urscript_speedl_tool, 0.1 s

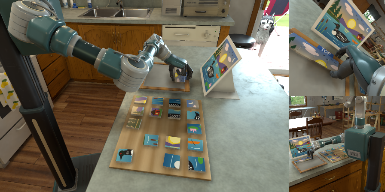R 171 506 860, 16 99 -4, 97 -17 -15, 57, tips 15 11 125, 24 83 126, 7 83 126, -10 40 66, -21 39 60. Base. Camera 1472, -1 58 81, 100 2 0

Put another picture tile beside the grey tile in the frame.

speedl(in_tool([-0.041, 0.013, -0.069, 0.24, -0.07, 0.34]), a=5)
rq_move(107)
set_thumb([0.000, -0.014, 0.010])
set_index([0.000, 0.000, 0.000])
set_middle([0.000, 0.000, 0.000])
set_ring([0.000, 0.000, 0.000])
set_little([0.000, 0.000, 0.000])
set_base([0.000, 0.000, 0.00])
